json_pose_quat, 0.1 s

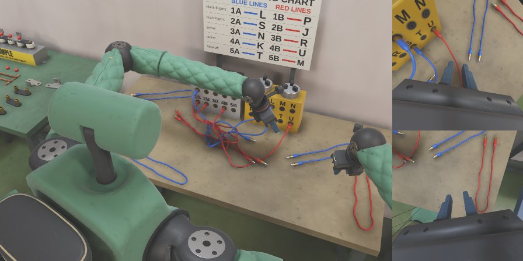R 677 -333 178, 32 27 -91, 64 -76 0, 27. L 794 -32 127, 37 -31 -87, -65 -76 -1, 21. Base. Camera -256 -527 1076, 58 49 -65, 62 -78 -3
{"right": {"position": [0.677, -0.333, 0.178], "rotation": [0.074, -0.918, -0.335, -0.200], "gripper": 0.027}, "left": {"position": [0.794, -0.032, 0.127], "rotation": [0.084, 0.908, -0.336, 0.236], "gripper": 0.021}, "base": [0.000, 0.000, 0.000]}

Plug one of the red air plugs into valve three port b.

{"right": {"position": [0.677, -0.332, 0.177]}, "left": {"position": [0.763, -0.028, 0.124], "rotation": [0.121, 0.850, -0.464, 0.217]}}
